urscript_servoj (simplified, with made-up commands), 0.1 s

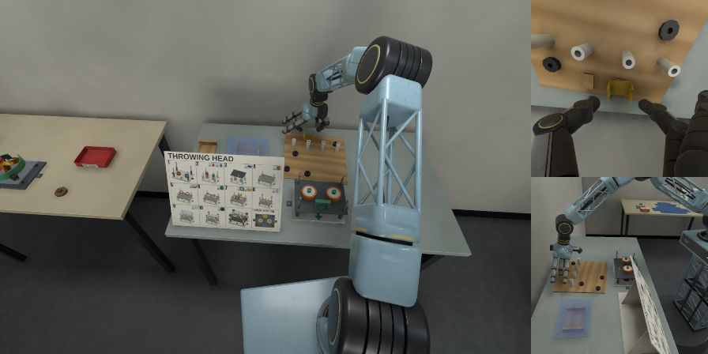R joints 19 59 18 73 -22 40 -78, 924 -136 900, 19 -2 -98, 13 99 1, 66, tips 0 -46 176, 30 125 157, 0 43 178, -30 125 157. Torso joints 569. Base. Camera 15 194 1714, 61 -8 -79, -12 -99 0
servoj([0.3333, 1.0273, 0.3059, 1.2777, -0.3833, 0.6960, -1.3640])
rq_move(145)
set_thumb([0.000, -0.046, 0.176])
set_index([0.030, 0.125, 0.157])
set_middle([0.000, 0.043, 0.178])
set_ring([-0.030, 0.125, 0.157])
set_torso([0.569])
set_base([0.000, 0.000, 0.0000])

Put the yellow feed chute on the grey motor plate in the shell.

servoj([0.3325, 1.0278, 0.3038, 1.2813, -0.3850, 0.6868, -1.3618])
rq_move(143)
set_middle([0.000, 0.044, 0.178])
set_ring([-0.030, 0.124, 0.157])
